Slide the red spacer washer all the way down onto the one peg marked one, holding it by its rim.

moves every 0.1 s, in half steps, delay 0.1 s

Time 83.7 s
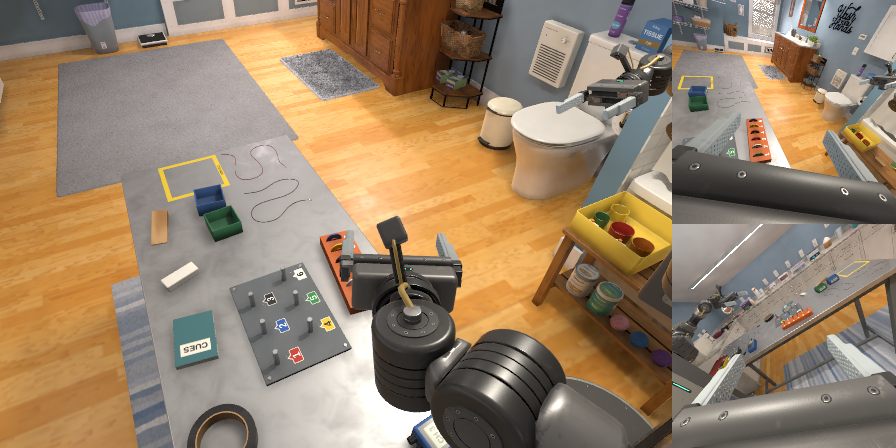C543 R635608462413520455464536586110e739638498 L521596351505529596600500495110e578586251

hold
L499506506
L497516515498498500496
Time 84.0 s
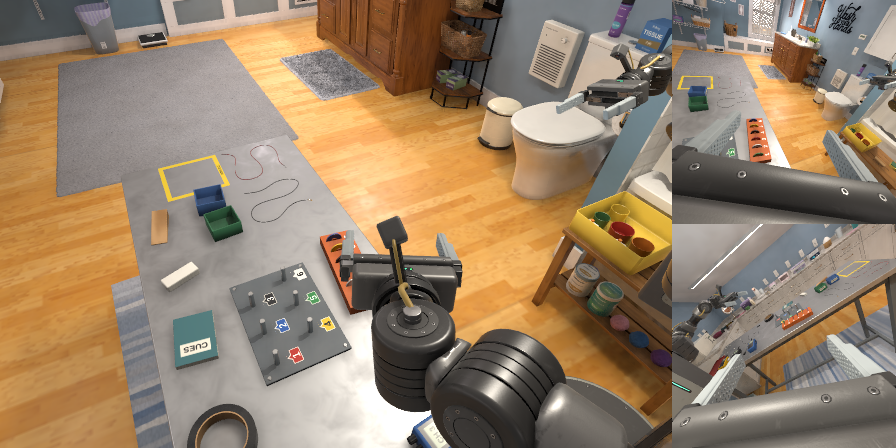C543 R635608462413520455464536586110e739638498 L521596351505529596600500495110e578586251

L491536532496494499500
L487558551494492499493
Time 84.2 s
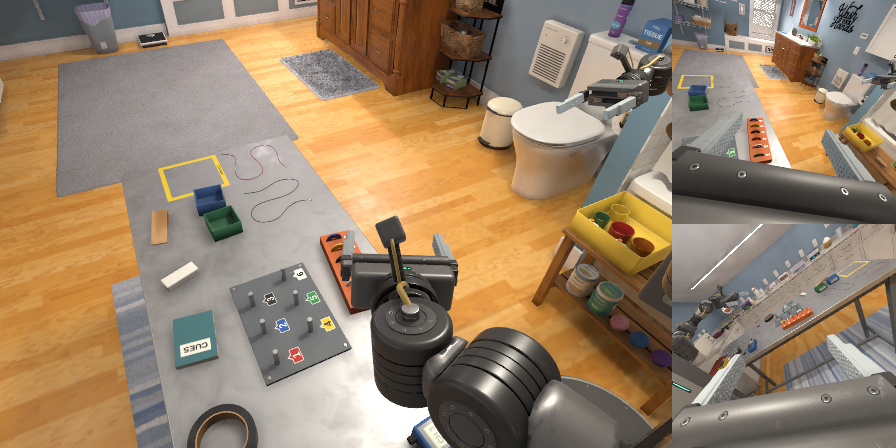C543 R635608462413520455464536586110e739638498 L520599354503530595600499497106e576586252

L483574566494490499500
L482580570492488499490
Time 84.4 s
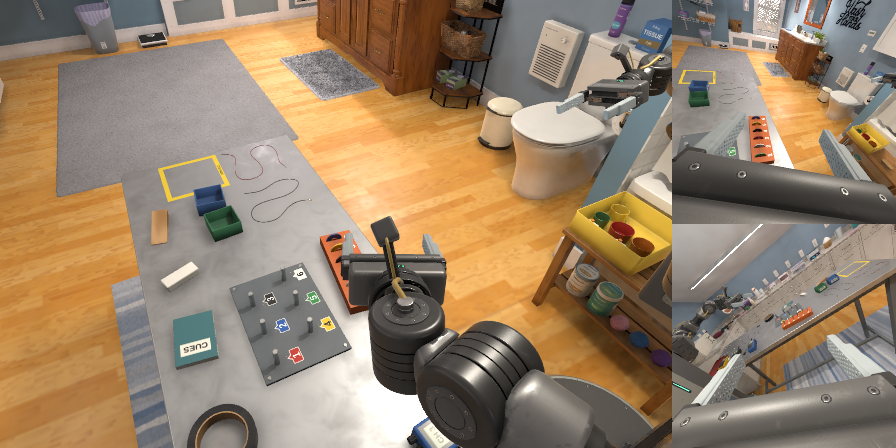C543 R635608462413520455464536586110e739638498 L519606361501532595600499500099e573587254

L482580570492488499500
L482580568492488499487
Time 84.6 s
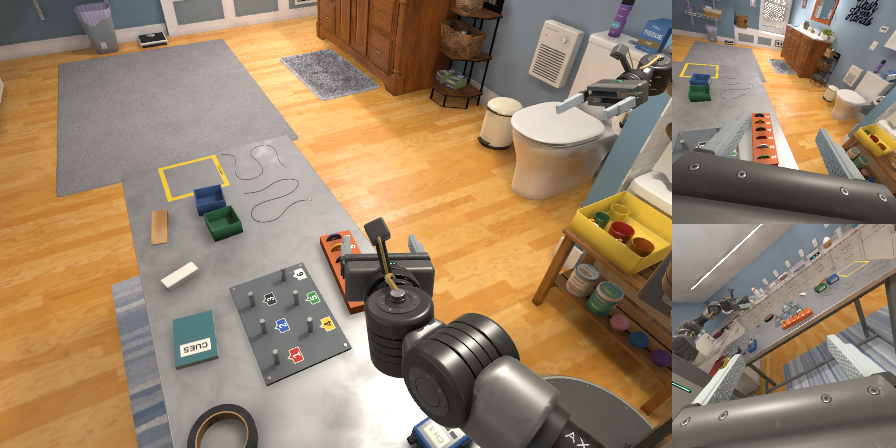C543 R635608462413520455464536586110e739638498 L517613366498534594600499503089e570588256

L481580566492486499500
L481582564490486500486
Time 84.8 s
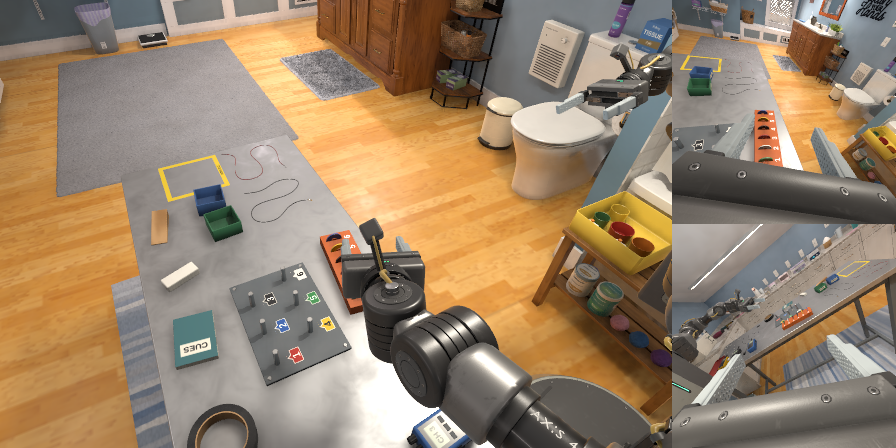C543 R635608462413520455464536586110e739638498 L515621373494537593600498507076e565588259

L483584564489486498500
L483584562487484498489
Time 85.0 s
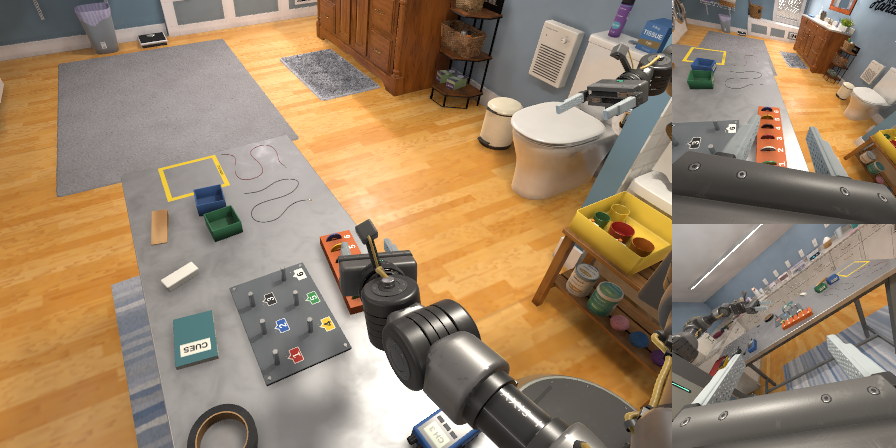C543 R635608462413520455464536586110e739638498 L513631381489541591599498513062e557590266

L480586560487482498500
L480586560486480500500
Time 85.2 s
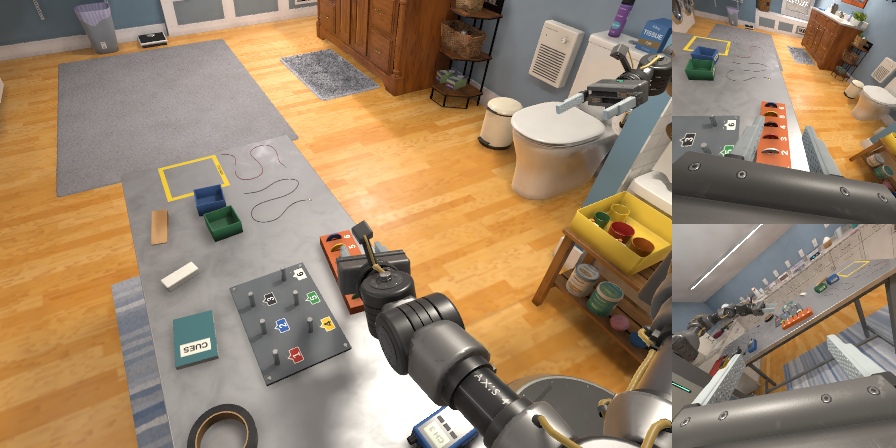C543 R635608462413520455464536586110e739638498 L511639387484545588598498519051e551592272

L483584552486480499500
L484576546487480498500
